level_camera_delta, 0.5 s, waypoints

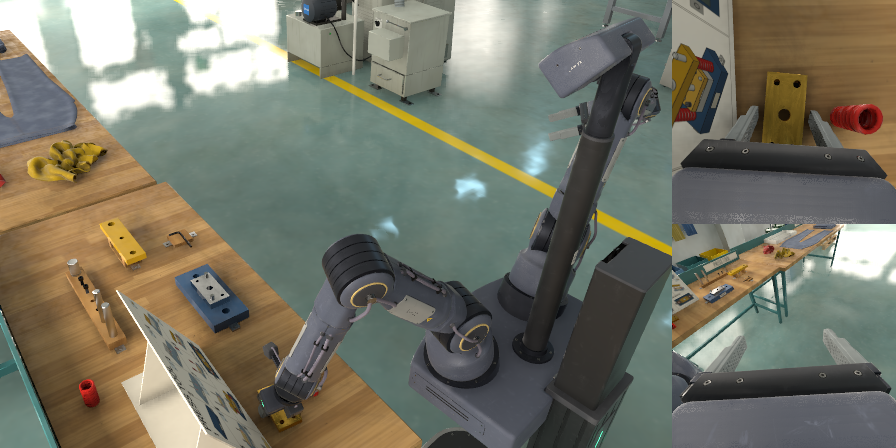R 608 700 1459, -86 43 26, 28 0 96, 110. L -105 1070 817, -22 89 39, 87 0 49, 72. Base. Camera 1087, 1 58 81, 100 -2 0

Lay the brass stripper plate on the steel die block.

L500500500500501501474 B500500500
